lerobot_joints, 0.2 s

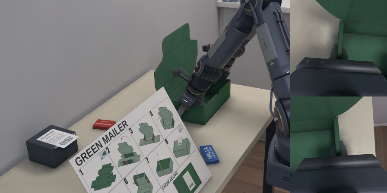R joints -23 43 -24 108 -43 4 39, 553 -159 23, 51 5 -86, 11 -99 1, 9. L joints -49 53 -38 108 -24 7 53, 527 79 22, 50 5 -86, 11 -99 1, 9. Torso joints 458. Base. Camera -305 1340 832, 55 -71 -44, -81 -59 -6
{"right_j1.pos": -22.6, "right_j2.pos": 42.6, "right_j3.pos": -23.6, "right_j4.pos": 107.8, "right_j5.pos": -43.5, "right_j6.pos": 4.4, "right_j7.pos": 39.4, "right_grip.pos": 9, "left_j1.pos": -48.7, "left_j2.pos": 53.0, "left_j3.pos": -38.4, "left_j4.pos": 108.3, "left_j5.pos": -23.9, "left_j6.pos": 7.3, "left_j7.pos": 52.5, "left_grip.pos": 9, "t1.pos": 457.9, "forward.pos": 0.0, "left.pos": 0.0, "turn_left.pos": 0.0}

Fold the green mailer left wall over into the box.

{"right_j1.pos": -25.6, "right_j2.pos": 44.1, "right_j3.pos": -28.1, "right_j4.pos": 109.2, "right_j5.pos": -43.4, "right_j6.pos": -0.4, "right_j7.pos": 40.8, "right_grip.pos": 8, "left_j1.pos": -51.2, "left_j2.pos": 56.2, "left_j3.pos": -41.6, "left_j4.pos": 109.6, "left_j5.pos": -23.2, "left_j6.pos": 3.0, "left_j7.pos": 54.4, "left_grip.pos": 7, "t1.pos": 455.4, "forward.pos": 0.1, "left.pos": 0.0, "turn_left.pos": 0.0}
